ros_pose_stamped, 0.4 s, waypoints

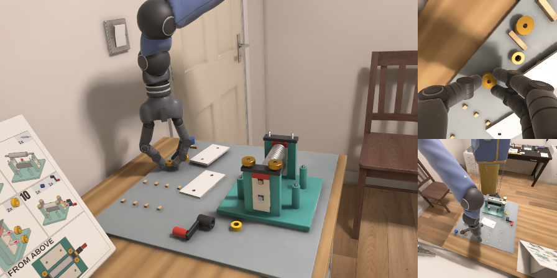R 948 -200 41, 0 0 -100, -96 -28 0, 15, tips 0 -20 176, 15 18 179, -15 17 178. Camera 778 612 429, 7 -92 -38, -100 -4 -8
pose: {position: {x: 0.9485, y: -0.2004, z: 0.0405}, orientation: {x: -0.799, y: 0.601, z: -0.001, w: 0.000}}
gripper: {position: 0.0149}
thumb: {thumb_x: 0.0000, thumb_y: -0.0198, thumb_z: 0.1763}
index: {index_x: 0.0152, index_y: 0.0183, index_z: 0.1787}
middle: {middle_x: -0.0152, middle_y: 0.0169, middle_z: 0.1776}

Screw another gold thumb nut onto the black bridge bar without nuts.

pose: {position: {x: 0.9123, y: -0.1881, z: 0.0901}, orientation: {x: -0.897, y: 0.442, z: -0.002, w: 0.003}}
gripper: {position: 0.0002}
thumb: {thumb_x: 0.0000, thumb_y: -0.0088, thumb_z: 0.1723}
index: {index_x: 0.0152, index_y: 0.0072, index_z: 0.1753}
middle: {middle_x: -0.0152, middle_y: 0.0094, middle_z: 0.1749}
